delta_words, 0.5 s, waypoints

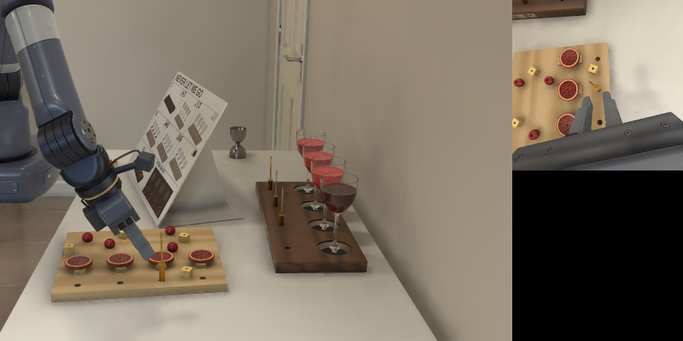R -173 446 944, 46 87 19, 40 -1 -92, 20. Base. Camera 1348, 1 31 95, 100 -3 0

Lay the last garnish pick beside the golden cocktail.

R right 25 down 19 away 12 B500500500
